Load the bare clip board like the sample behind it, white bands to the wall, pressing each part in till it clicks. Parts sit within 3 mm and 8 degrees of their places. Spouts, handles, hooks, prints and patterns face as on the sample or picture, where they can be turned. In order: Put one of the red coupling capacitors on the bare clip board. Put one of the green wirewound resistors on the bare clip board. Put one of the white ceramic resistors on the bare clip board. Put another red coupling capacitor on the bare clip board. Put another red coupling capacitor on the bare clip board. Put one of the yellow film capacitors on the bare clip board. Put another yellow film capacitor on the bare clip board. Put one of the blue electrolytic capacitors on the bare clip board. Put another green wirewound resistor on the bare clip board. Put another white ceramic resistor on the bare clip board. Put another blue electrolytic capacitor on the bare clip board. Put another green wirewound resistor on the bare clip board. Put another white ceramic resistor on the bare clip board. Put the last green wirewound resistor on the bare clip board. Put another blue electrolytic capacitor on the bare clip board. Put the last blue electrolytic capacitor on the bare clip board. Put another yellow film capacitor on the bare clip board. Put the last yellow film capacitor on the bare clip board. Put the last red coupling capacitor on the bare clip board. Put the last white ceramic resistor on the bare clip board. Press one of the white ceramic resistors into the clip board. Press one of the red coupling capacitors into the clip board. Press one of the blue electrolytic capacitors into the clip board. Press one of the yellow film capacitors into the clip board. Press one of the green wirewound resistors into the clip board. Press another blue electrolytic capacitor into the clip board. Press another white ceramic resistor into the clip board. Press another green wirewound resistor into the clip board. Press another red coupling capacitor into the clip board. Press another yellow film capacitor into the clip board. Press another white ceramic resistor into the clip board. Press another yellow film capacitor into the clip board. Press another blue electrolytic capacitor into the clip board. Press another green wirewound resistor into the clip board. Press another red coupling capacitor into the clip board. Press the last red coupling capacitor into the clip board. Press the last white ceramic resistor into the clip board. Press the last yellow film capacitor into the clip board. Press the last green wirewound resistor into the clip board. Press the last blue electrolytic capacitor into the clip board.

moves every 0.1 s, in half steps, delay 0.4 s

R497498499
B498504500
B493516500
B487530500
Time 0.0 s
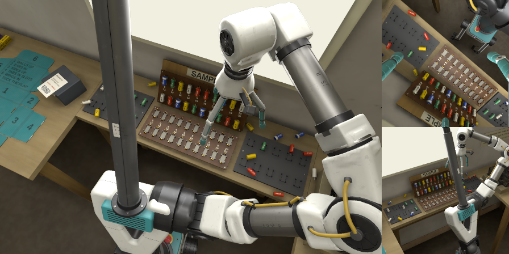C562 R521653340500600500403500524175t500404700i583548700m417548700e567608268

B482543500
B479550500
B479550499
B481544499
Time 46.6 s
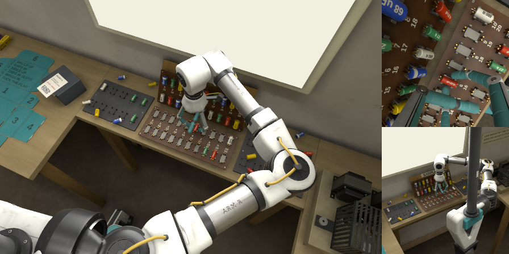C562 R501712366504600497454500411049t500553654i518509699m483510700e551644297

R546462431500460504500
R567464404498442505500
R587468387499426507500
R602474380499414507500
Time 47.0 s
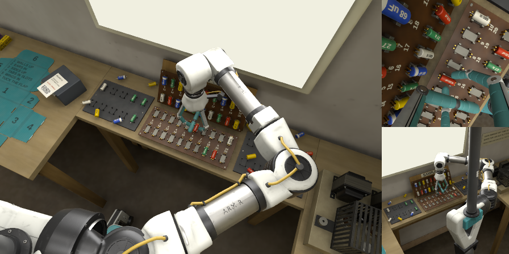C562 R501709365504600498457500410049t500553654i518509699m483510700e552642297

R614480383500408509500
R626486391499404507500
R637490404501400508500
R646492419501398508500
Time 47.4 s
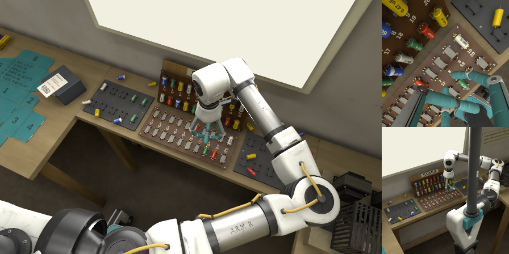C562 R510704353502600498482499402049t500553654i518509699m483510700e558640281

R654496438503398507500
R660498455505400506500
R664502475505402506500
R667506491507406506500
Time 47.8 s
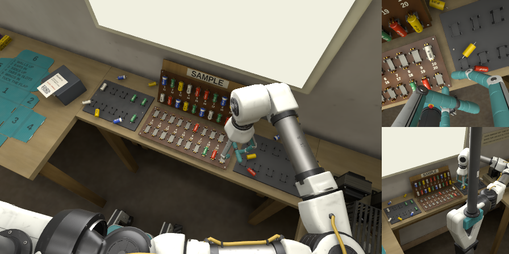C562 R533702334498600499539500408049t500553654i518509699m483510700e562638254

R665510512507410506500
R664512528509416505500
R653516543508424503500e507508584
R638522554507434501500
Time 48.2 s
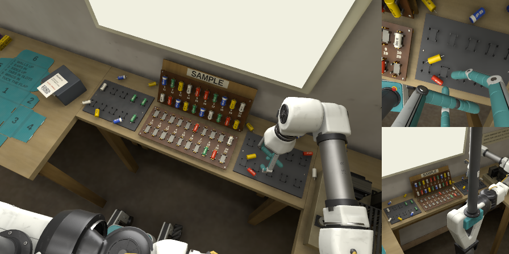C562 R559702328493600499581505442049t500553654i518509699m483510700e562637240

R608522561506452499500
R577520560504468498500
R543514542
hold
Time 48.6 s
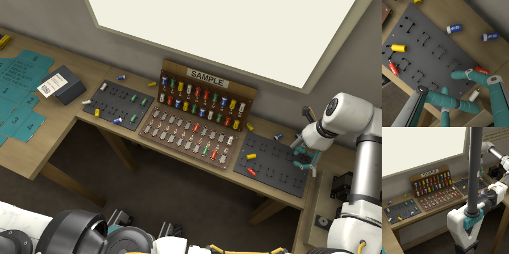C562 R585705332489599499598510483049t500553654i518509699m483510700e562638246

R506500508501496497500
hold
hold
hold
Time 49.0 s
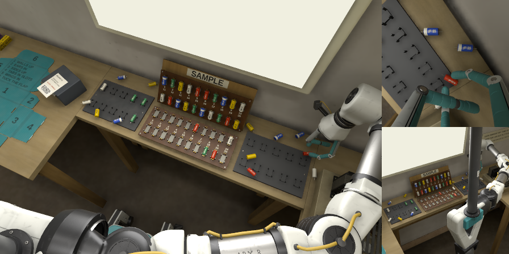C562 R597708340489599499599511500049t500553654i518509699m483510700e562639262

R496506491
R496516482
R496524482
R497526488
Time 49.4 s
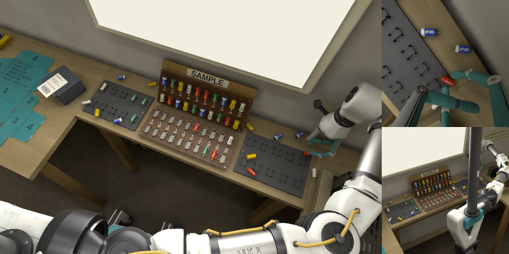C562 R598709342490599499599510502049t500553654i518509699m483510700e562639263

R496524495
R497518497
hold
hold
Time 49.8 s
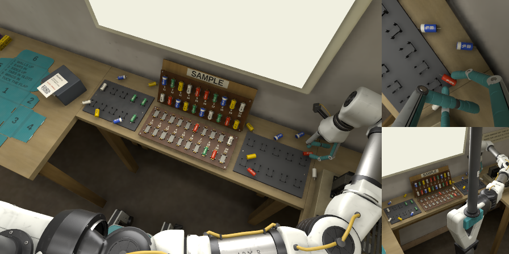C562 R598712340490599499599510502049t500553654i518509699m483510700e562640261

hold
R497498499
hold
hold
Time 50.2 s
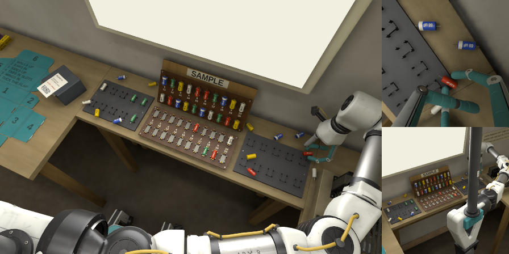C562 R598715339490599499599510502049t500553654i518509699m483510700e562641261

Ri492496501m507496500
hold
Ri494497500
Ri496498499m504498500
Ri494498498m506497499
Ri492498498m508497499
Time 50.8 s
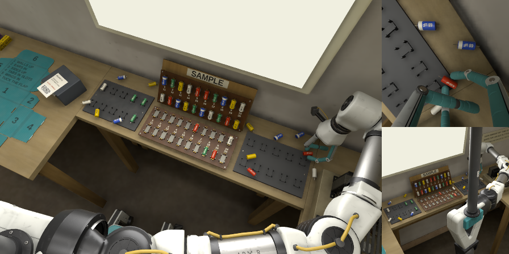C562 R598715339490599499599510502043t500553654i513507700m487508700e562641261

Ri490498497m509497497
Ri489498497m511497496
Ri488499496m512498495
hold
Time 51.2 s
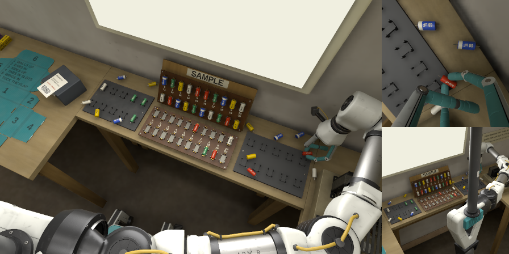C562 R598715339490599499599510502040t500553654i512506700m489506700e562641261

hold
R497490499
R497482499
R497474499
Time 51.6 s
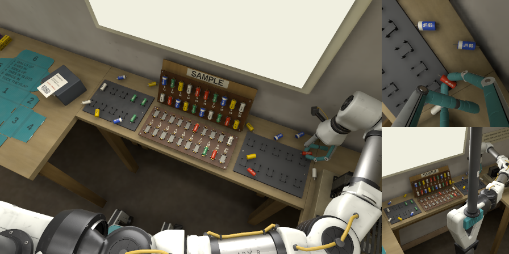C562 R598715339490599499599510502038t500553654i511505700m489504700e562641261

R494468496500502500500
R478466486500506500500
R455462474499514498500
R419462466498530496500
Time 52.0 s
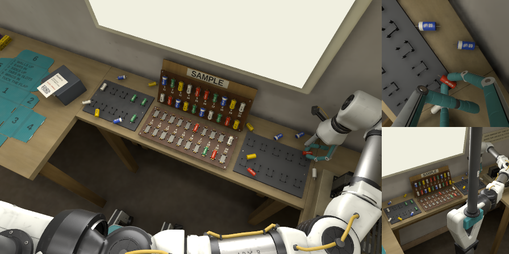C562 R598714340490599499599510502038t500553654i511505700m489504700e562641261

R383464469496546495500
R353468476495560494500
R338474485495570494500
R330478497495576494500
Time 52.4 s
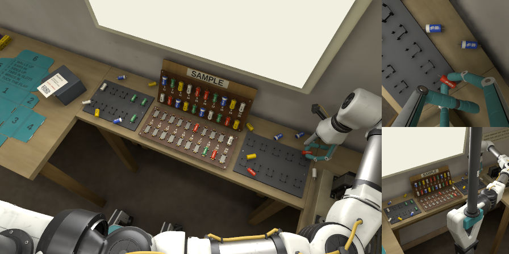C562 R595709337490600500600510498038t500553654i511505700m489504700e562640258

R328484507495580494500
R327486520497582493500
R329490530497584493500e503498551
R332492540499586492500e501502576
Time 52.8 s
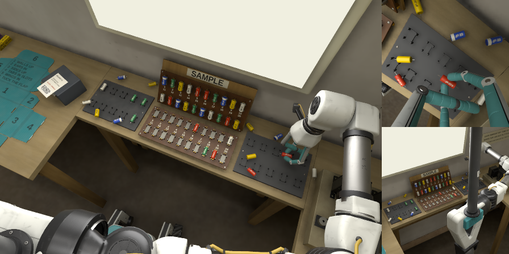C562 R576705334494600500595506471038t500553654i511505700m489504700e562638247

R337494551500588491500e497502600
R340498563501588493500
R345500574503588492500
R349504583503586492500
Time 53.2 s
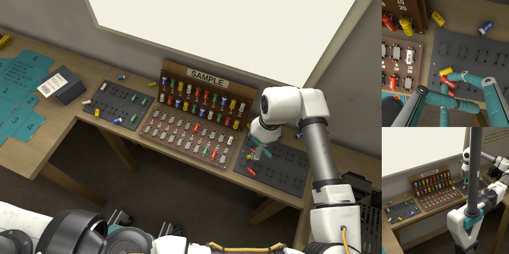C562 R546703337499600499570500428038t500553654i511505700m489504700e562638249

R355506591505586491500e457508659
R363510596507582492500
R376512595507578492500
R396518581507564492500
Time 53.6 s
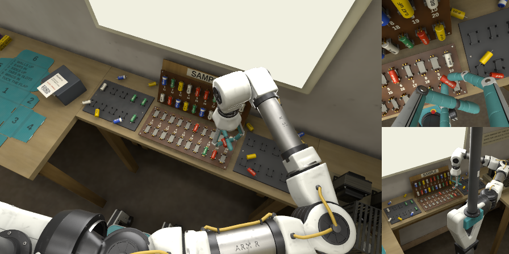C562 R521703348504600499529498404038t500553654i511505700m489504700e561639268

R421522564506548495500
R451518537505530496500
hold
hold
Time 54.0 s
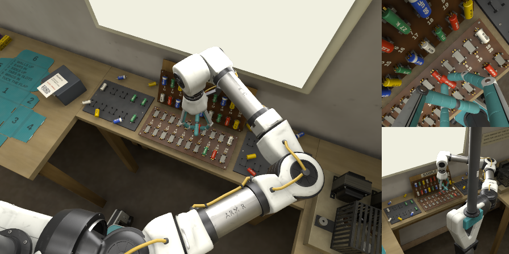C562 R500705363508600499484501401038t500553654i511505700m489504700e553640294

hold
R497498499
hold
R497500499
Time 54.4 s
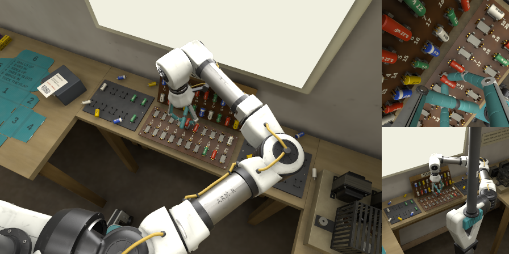C562 R493707370511599500468503405038t500553654i511505700m489504700e546642306

R499504498500502500500
R499512498
R499516498
R499518498
R497516499
R497512499
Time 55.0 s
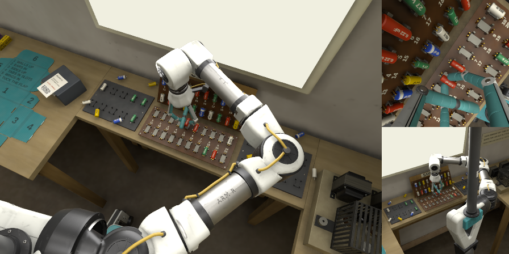C562 R492708370511599500468503405038t500553654i511505700m489504700e546642306

hold
hold
hold
hold
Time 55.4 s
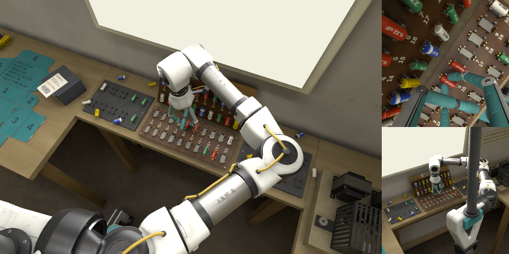C562 R493711370511599500467503406038t500553654i511505700m489504700e546643306

Ri510506500m490506500
Ri512507500m488507500
Ri513506500m487507500
Ri504502500m495503500
Ri496498500m498501502
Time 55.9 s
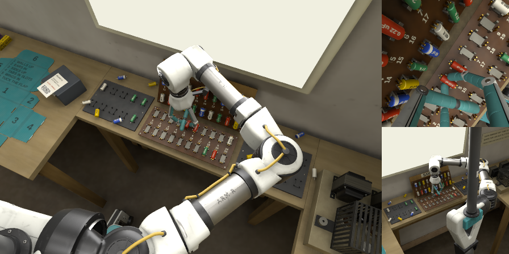C562 R492712370511599500467503406038t500553654i511505700m489504700e546644306

Ri492496501m501500503
Ri495497501m504498504
Ri498499500m505498503
Rm504498501
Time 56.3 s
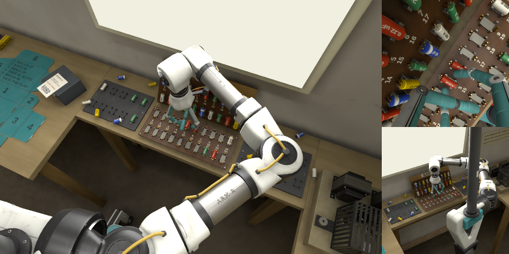C562 R493712370511599500467503406054t500553654i522512699m480510698e546644306

Ri501501499m501500498
Rm498502498
Ri501501500m497503498
Rm497502499
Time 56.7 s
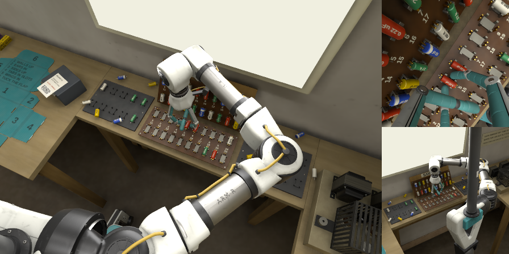C562 R492712370510599500467503406046t500553654i516508700m484508702e546644306

hold
hold
R497488499
R496478500
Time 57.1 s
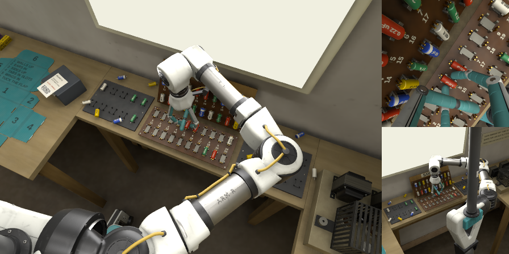C562 R492712370511599500467503406047t500553654i517509699m484509700e546644306

R479466503500498500500
R457458506498496501500
R418458513499490503500
R384462519498484505500
R355468523498480505500e425490588
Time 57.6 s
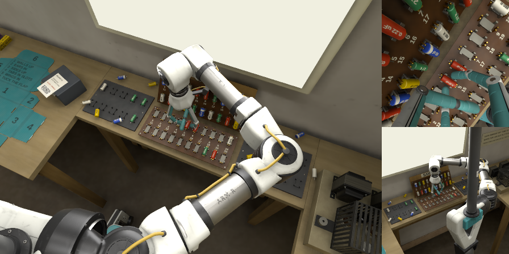C562 R492711370511599500467503406049t500553654i517510700m483510700e546643306

R339476528498478505500e411490595
R330482528498478505500
R330488528501478506500
R330494526501478506500
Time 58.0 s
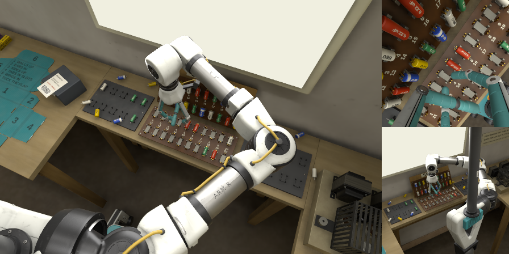C562 R482705372509600500471502404049t500553654i517510700m483510700e541641313

R330498526501478506500
R329502528499478507500
R330506528499478507500
R334514526501478506500
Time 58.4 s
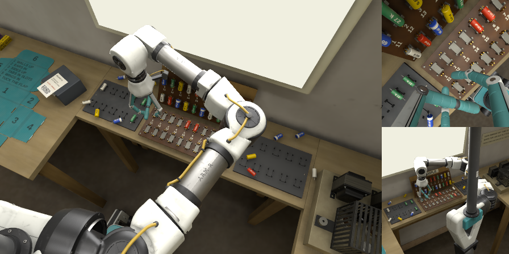C562 R456702376506600499483500401049t500553654i517510700m483510700e525640329

R344520524501478506500
R371528520502482505500
R404532515502486505500
R442524508
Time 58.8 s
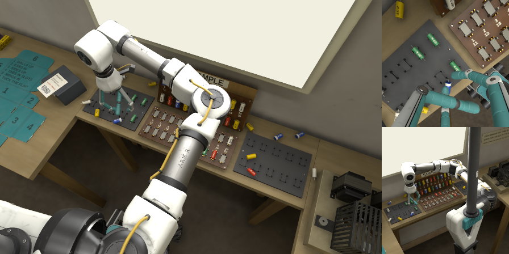C562 R429702381503600499495499400049t500553654i517510700m483510700e504640341

R470514502
hold
hold
hold
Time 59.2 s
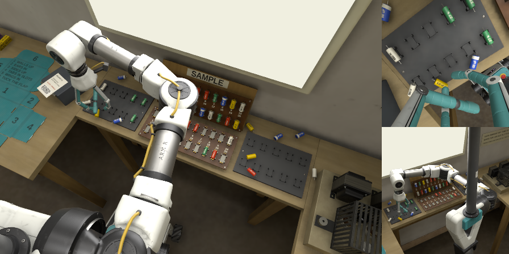C562 R407706385501600499506499400049t500553654i517510700m483510700e486642347

hold
R490508498
R483518497500498500500
R483528497
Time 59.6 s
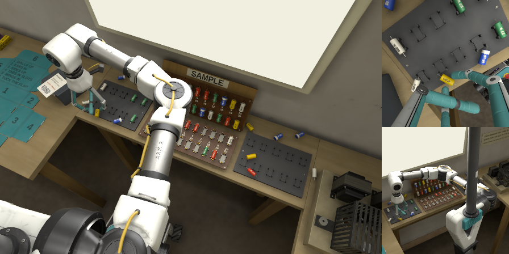C562 R403708385499600500507500400049t500553654i517510700m483510700e484643347

R488530499
R495526498
R497518499
R497510499
R497504499
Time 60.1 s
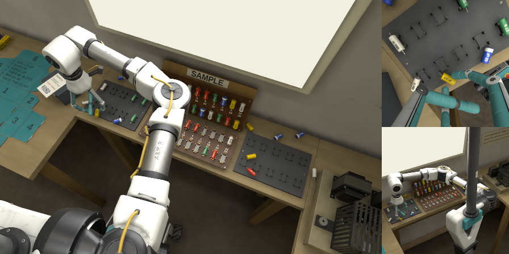C562 R401711385499600500508500400049t500553654i517510700m483510700e482645347

hold
hold
hold
Ri494497500m506497500
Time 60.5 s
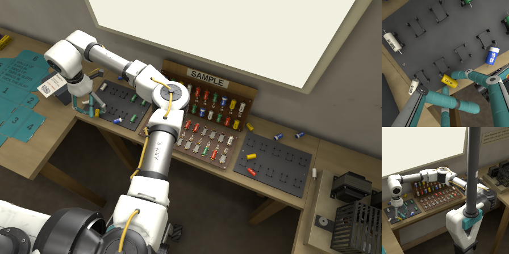C562 R401714385499600500508500400049t500553654i517510700m483510700e482647347

hold
hold
hold
Ri496498499m504498499
Ri495498499m506497499
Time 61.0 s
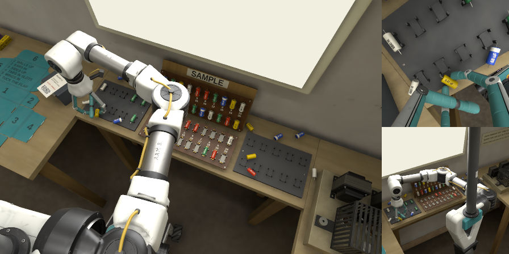C562 R401715385499600500508500400044t500553654i514508700m486508700e482647347

Ri494497498m507497498
Ri493498498m508497498
Ri492499497m509498497
hold
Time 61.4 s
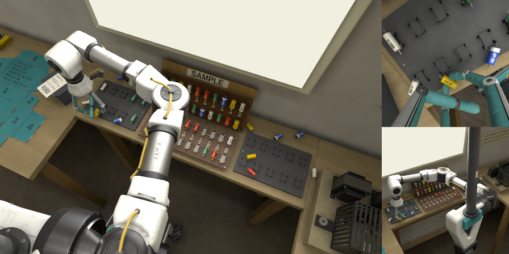C562 R401715385499600500508500400042t500553654i513507700m487507700e482647347

hold
R499492498
R499484498
R497476499
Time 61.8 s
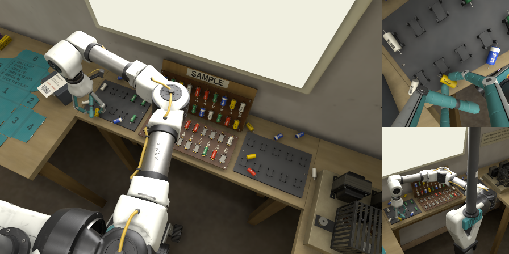C562 R401715385499600500508500400040t500553654i512505699m488506700e482647347

R500470496500498500500
R515466489500488500500
R539462480502474499500
R577462466502452499500
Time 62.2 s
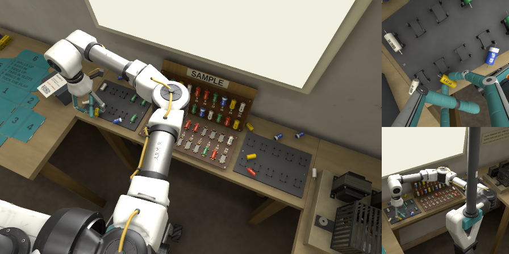C562 R401714385499600500508500400040t500553654i512506699m488505700e482646347

R608466452502432499500
R633472440500416500500
R645478433500406500500
R653482430502402499500
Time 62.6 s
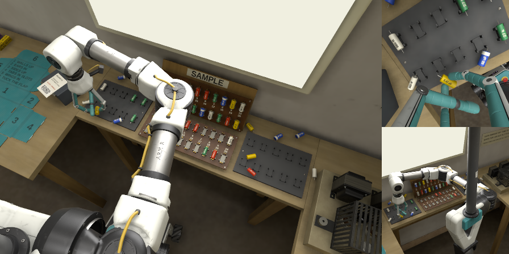C562 R405708384499600500517500401040t500553654i512506699m488505700e485644347

R654486427502400499500
R654488429502400499500
R654492429501400497500
R654492429501400497500
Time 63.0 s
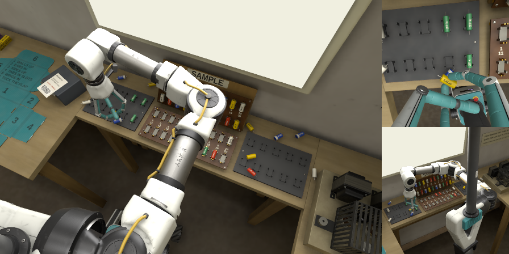C562 R426704375499600501558502419040t500553654i512506699m488505700e505642341

R654494429503400497500
R654496429503398497500
R656498428503398497500
R654500429503398497500
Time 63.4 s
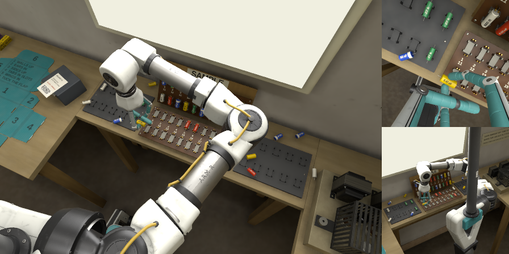C562 R451703364498600502592503462040t500553654i512506699m488505700e529642326

R654502429503400497500
R654504429503400497500e567488317
R654506429505400496500
R651508430505402496500
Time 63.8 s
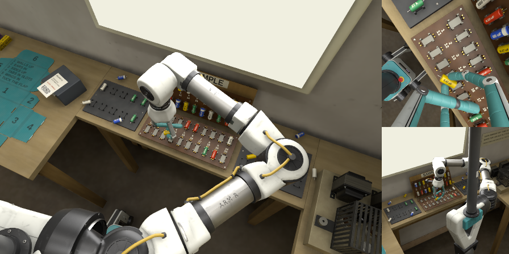C562 R477702353498600503599502516040t500553654i512506699m488505700e548642303

R641512433505406496500
R620518444502422495500
R590522457502438495500
R554516474500462496500
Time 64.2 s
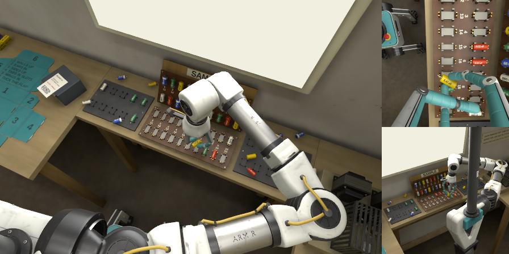C562 R502704342497600505576499565040t500553654i512506699m488505700e560641275

R527508486501480497500
hold
hold
R497498499
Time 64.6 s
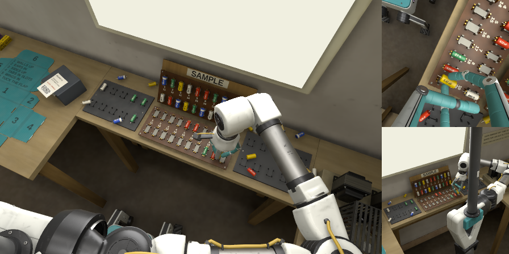C562 R520706334497600505545497589040t500553654i512506699m488505700e562639252

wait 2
R497504499500498500500
R497512499
R497518499
R497518499
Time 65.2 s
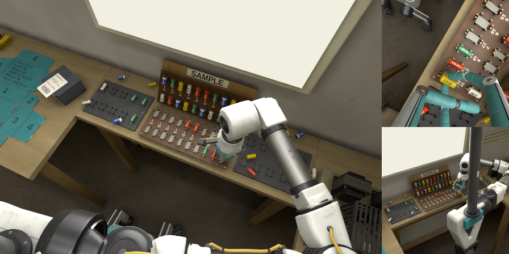C562 R523708332497600505537496593040t500553654i512506699m488505700e562639248

R497514499
R497510499
R497506499
hold
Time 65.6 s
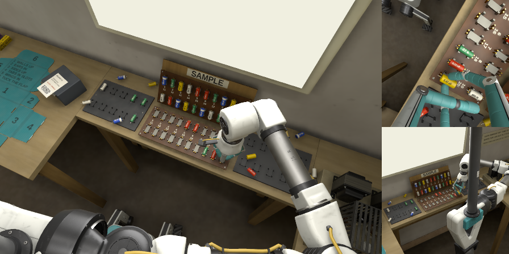C562 R523710333497600505537496593040t500553654i512506699m488505700e562639248

hold
hold
Ri505503500m493504500
Ri509505500m487507500
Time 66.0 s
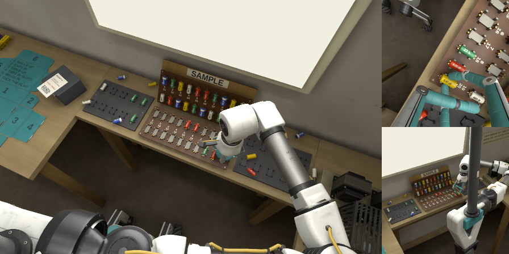C562 R523712333497600505537496593040t500553654i512506699m488505700e562640248

Ri511506500m488507499
Ri503502500m496503500
Ri497499500m504499500
Ri494498501m506497501
